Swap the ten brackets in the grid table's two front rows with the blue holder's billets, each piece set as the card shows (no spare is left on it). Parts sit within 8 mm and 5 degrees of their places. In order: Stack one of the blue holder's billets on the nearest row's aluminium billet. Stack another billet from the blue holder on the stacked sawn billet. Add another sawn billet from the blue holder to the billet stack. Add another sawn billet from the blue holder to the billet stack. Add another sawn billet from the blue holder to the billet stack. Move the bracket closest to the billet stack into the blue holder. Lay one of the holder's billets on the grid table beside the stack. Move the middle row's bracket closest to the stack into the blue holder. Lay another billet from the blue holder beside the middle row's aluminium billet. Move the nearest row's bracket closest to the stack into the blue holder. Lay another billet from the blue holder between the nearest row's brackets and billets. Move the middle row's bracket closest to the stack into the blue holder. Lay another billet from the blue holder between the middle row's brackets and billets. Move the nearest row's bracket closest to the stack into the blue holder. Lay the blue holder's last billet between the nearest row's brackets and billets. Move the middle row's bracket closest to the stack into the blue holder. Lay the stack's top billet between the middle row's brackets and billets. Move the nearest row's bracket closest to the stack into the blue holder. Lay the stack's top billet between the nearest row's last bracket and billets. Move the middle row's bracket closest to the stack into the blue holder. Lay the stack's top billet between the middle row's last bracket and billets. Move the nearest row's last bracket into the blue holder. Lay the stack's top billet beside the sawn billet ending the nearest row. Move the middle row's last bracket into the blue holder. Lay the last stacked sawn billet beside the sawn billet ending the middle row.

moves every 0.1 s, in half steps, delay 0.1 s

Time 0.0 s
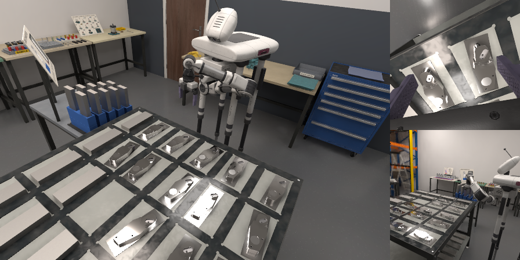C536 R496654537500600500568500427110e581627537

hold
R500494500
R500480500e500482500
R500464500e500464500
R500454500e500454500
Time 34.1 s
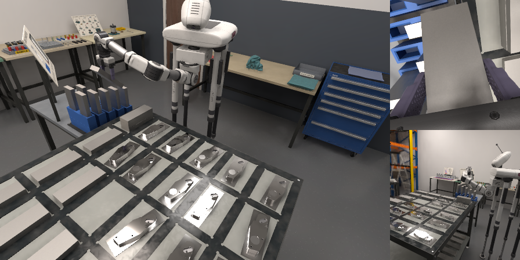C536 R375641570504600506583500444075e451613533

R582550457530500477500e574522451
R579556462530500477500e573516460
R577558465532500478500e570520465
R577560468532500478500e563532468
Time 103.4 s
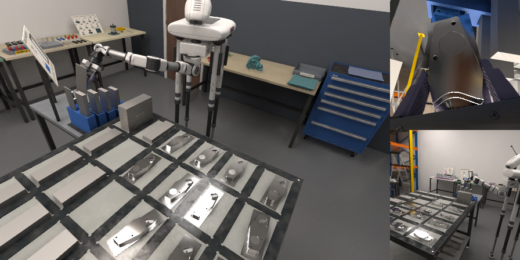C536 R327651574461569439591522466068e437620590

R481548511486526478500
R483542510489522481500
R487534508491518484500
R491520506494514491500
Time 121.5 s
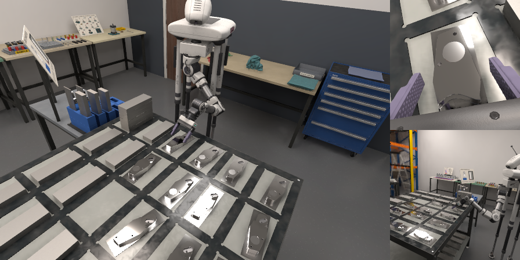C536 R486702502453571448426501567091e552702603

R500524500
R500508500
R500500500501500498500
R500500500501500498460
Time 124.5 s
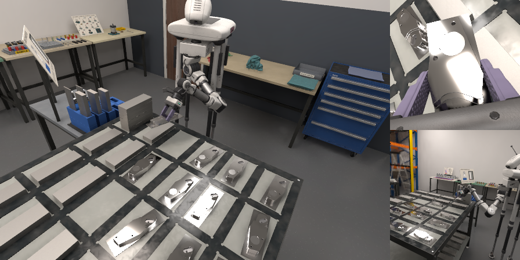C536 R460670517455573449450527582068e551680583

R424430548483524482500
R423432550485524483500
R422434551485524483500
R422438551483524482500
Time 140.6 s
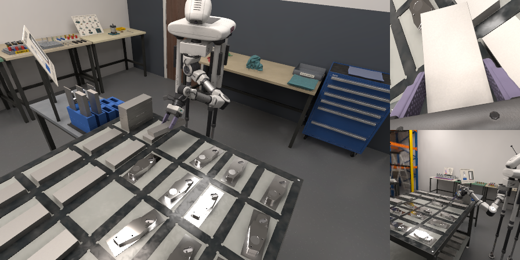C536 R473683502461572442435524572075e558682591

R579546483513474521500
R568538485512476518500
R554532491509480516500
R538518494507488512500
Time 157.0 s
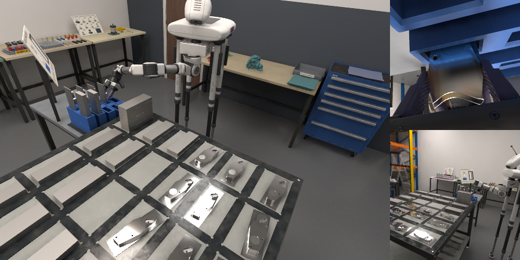C536 R342694608461570440583499445068e433628590

R502500501500500500514
hold
hold
hold
hold
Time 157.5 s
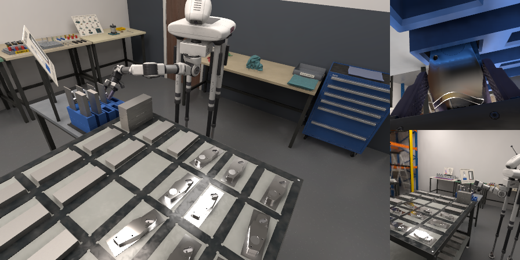C536 R342694608461570440583499445082e434628590

hold
R500500500
R504494505
R508486513
R514472522
R523464530
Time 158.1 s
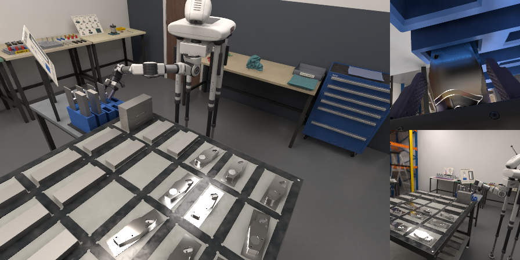C536 R344692610461570440583499445082e434626591

R535468523
R548478511501500498514e518488483
R563480492
R577480472
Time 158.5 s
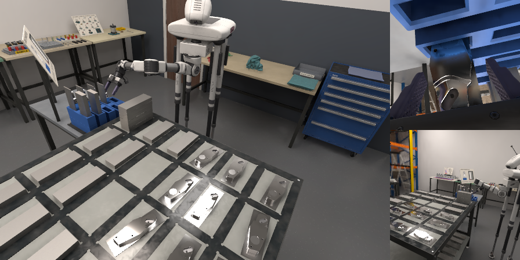C536 R352686614461570440583499444082e439622587

R580478450
R574480434
R548480421
R519480411
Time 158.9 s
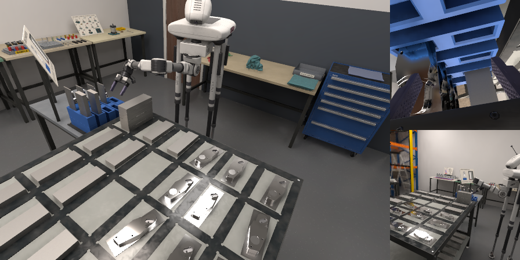C536 R369681603461570441583499444096e455616576

R491482407
R467482406e531504482
R452484410e510510492
R446488420e497512498
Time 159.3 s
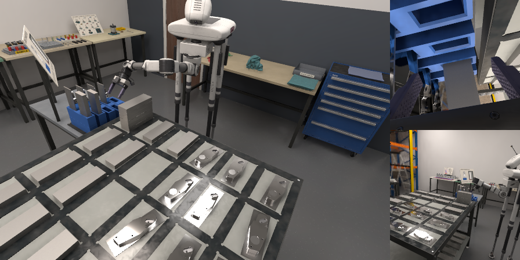C536 R365677582462571441583499445096e463616572

R444492436
R450496452
R462500470
R476500486
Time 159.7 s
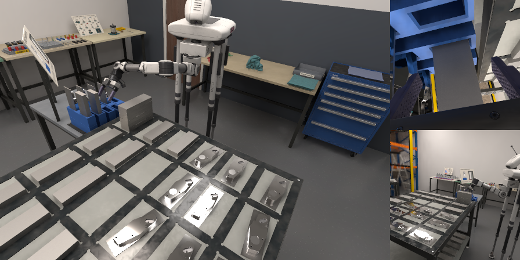C536 R355676569462571441583499445096e459619573

R489500495
hold
hold
hold
hold
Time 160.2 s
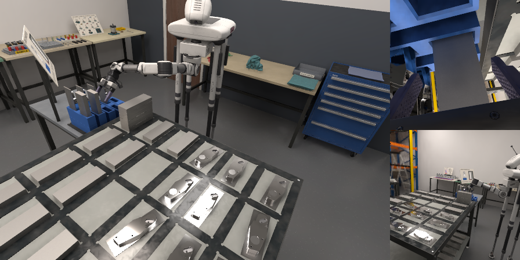C536 R353676568461570441583499445096e458619573

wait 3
R492512490
R484526477
R478538468
R476542467
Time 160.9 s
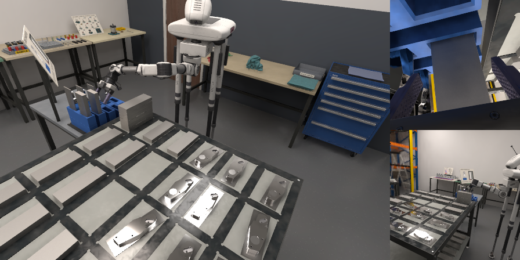C536 R350681564461571440583499445096e457622573

R480536472
R486526478
R493512488
hold
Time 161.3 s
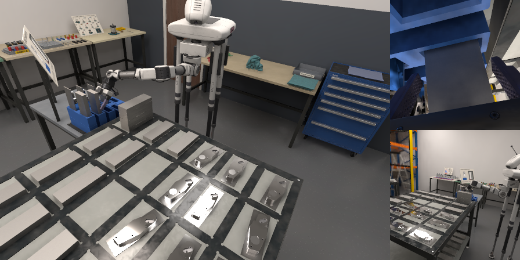C536 R347686559461570440583499445096e454627573

hold
R500500500499500502460
R500500500500500500460
R500500500500500500460
hold
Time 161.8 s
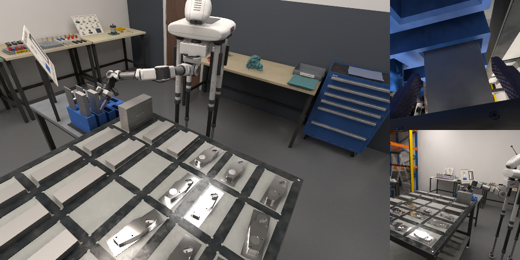C536 R347686559461570440583499445096e455626573

hold
hold
R500500500500500500460
R499500502500500500460
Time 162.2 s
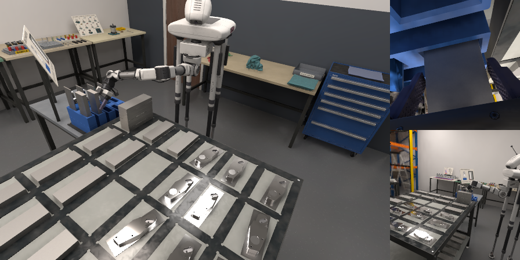C536 R347686559461570440583499445075e455626573

R499496502500500500490
R499480502500500500490
R499458502500500500490
R500424500
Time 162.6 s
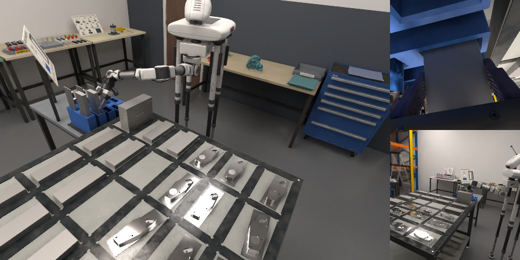C536 R346684559462571441583499445075e455625573

R503400502
R503408502
R501432503
R502464501
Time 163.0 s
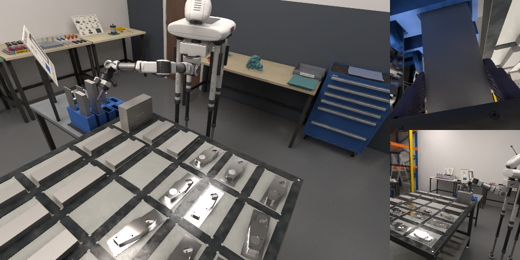C536 R347667559462571441583499445075e457617575

R502482501
hold
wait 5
R509488497498498503500
R516486491500494507500
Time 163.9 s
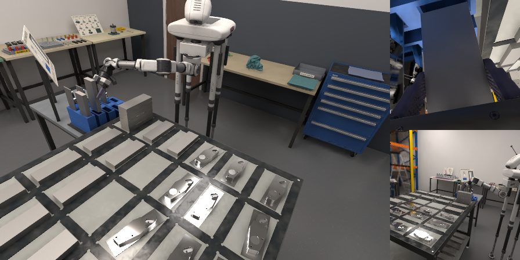C536 R347666559461571441583499445075e457616575

R528480480505488511500
R536478471507484514500e536506479
R550476459509478518500e551504474
R557476451513476521500e561498474
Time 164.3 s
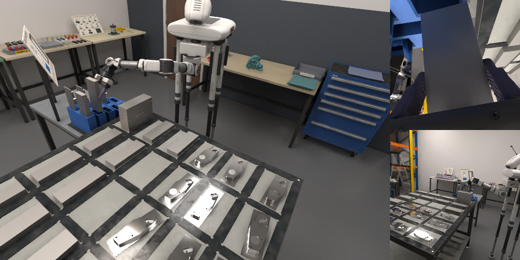C536 R353663554461570440588509453075e465617570

R559474448514474522500e562498476
R556478449513472523500e561502478
R552482444513472523500e557506480
R549482441514474522500e554506484
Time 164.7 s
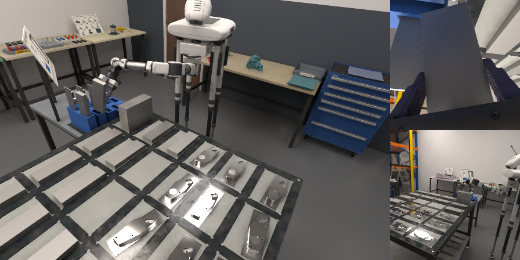C536 R366660543462570440592528474075e479617565

R547484440514474522500
R546486442512474522500
R544488443512472522500
R544490443513472523500
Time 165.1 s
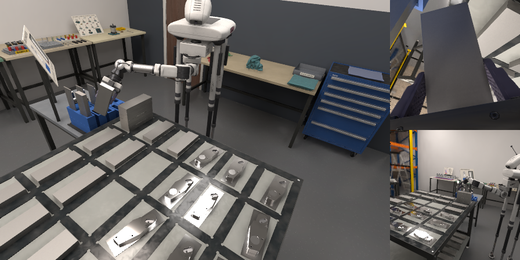C536 R376658529461571441589545496075e489621562

R544494443513474523500
R544496443513474521500
R542500444513474521500
R543502447513474523500
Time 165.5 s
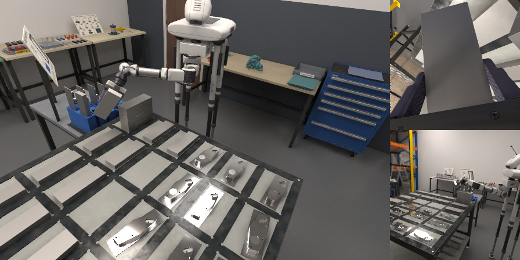C536 R385659516462571441579558519075e497625560

R545504448513472523500
R544506450514472522500
R544508453514474522500
R544510453512474522500
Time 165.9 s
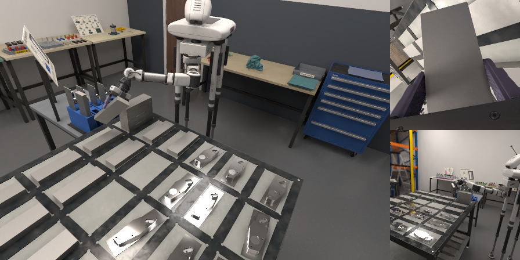C536 R394662505462571441561567541075e505632560

R546512454512474522500
R545512455514474522500
R546514454514474522500
R545514455513474523500
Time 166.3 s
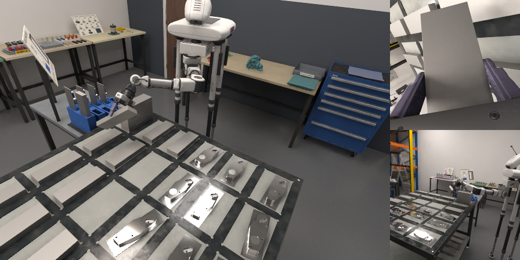C536 R404666494462571441540570559075e511638559

R546514456513472523500
R546514456513472521500
R545516458513474521500
R544516460513474523500
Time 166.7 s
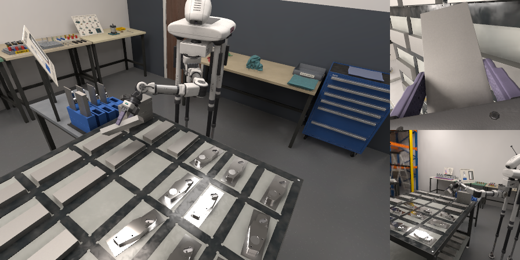C536 R414672484462571441514568572075e516645560

R545516458513474523500
R545516458514474522500
R545518458514474522500
R545516458513472523500
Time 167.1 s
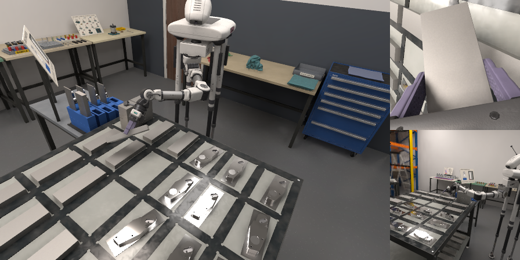C536 R423677475462571441488559580075e519651561

R545518458513472523500
R545516458513474521500
R545518458513474521500
R545516458513474523500
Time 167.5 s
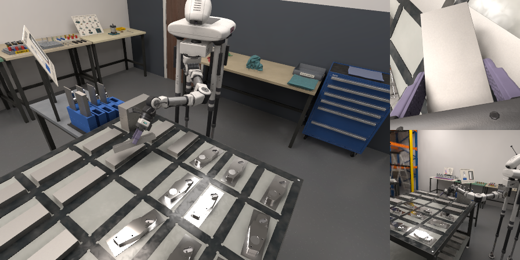C536 R433683465462571441462546580075e520656562

R546518461513474523500
R545516458513474523500
R544518460514474522500
R544516460514472522500
